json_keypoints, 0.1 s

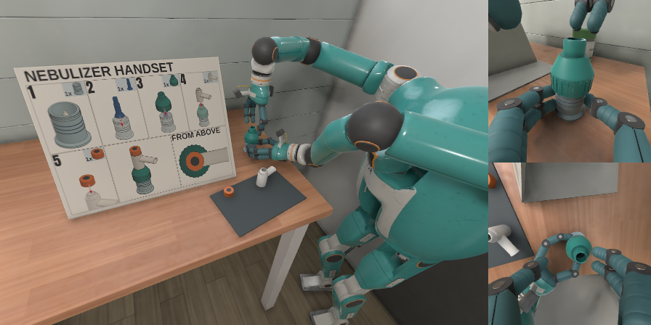R 480 -240 123, 3 1 -100, 27 -96 0, 62, tips 0 -40 145, 12 40 146, -12 39 147. L 474 -251 26, 77 -58 -25, -60 -80 0, 35, tips 0 27 145, 12 -25 146, -12 -24 146. Base. Camera 606 421 520, -12 -75 -65, -99 10 7
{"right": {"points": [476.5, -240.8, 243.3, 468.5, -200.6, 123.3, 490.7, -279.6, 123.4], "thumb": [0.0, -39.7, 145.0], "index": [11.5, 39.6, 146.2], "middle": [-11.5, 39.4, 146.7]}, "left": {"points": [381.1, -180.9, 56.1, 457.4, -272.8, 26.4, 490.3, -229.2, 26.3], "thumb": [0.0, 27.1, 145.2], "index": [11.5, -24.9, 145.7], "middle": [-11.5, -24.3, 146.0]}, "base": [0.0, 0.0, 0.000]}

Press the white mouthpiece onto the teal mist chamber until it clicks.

{"right": {"points": [453.6, -210.2, 248.7, 451.1, -159.0, 132.6, 486.5, -233.3, 128.3], "thumb": [0.0, -39.9, 145.0], "index": [11.5, 39.3, 146.2], "middle": [-11.5, 39.1, 146.7]}, "left": {"points": [380.9, -180.9, 55.8, 461.8, -266.8, 26.1, 485.7, -235.2, 26.1], "thumb": [0.0, -4.6, 131.8], "index": [11.5, 1.1, 135.6], "middle": [-11.5, -0.3, 137.0]}, "base": [0.0, 0.1, 0.000]}
